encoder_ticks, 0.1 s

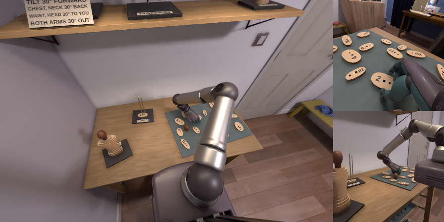R joints 34 74 42 83 104 -90 25, 496 -200 24, 16 -43 -89, -94 -35 0, 24, tips 16 19 124, 15 73 125, 6 44 72, -10 40 64, -21 39 57. Torso joints 687. Base. Camera 16 137 806, 61 -13 -79, -21 -98 0
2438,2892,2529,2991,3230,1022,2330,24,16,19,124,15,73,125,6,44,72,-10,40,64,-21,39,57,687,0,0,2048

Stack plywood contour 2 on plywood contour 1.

2442,2880,2534,2997,3236,1016,2325,9,17,38,120,17,57,122,6,44,69,-10,40,61,-20,40,55,687,0,0,2048
